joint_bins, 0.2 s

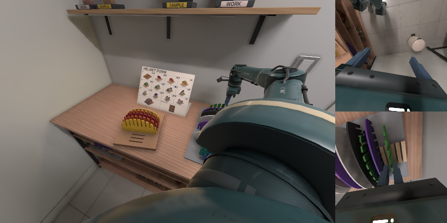R joints 51 90 -71 45 -76 76 -68, 252 -766 140, -1 0 -100, 36 -93 0, 13. L joints 169 73 -126 119 -51 115 -131, 271 330 458, 1 0 -100, 0 100 0, 110. Torso joints 468. Base. Head -45 41. Camera 89 -60 585, 54 -54 -65, -71 -71 0

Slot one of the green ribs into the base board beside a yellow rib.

124 124 125 124 133 123 126 30 128 128 128 128 128 128 128 255 128 128 128 128 128 128
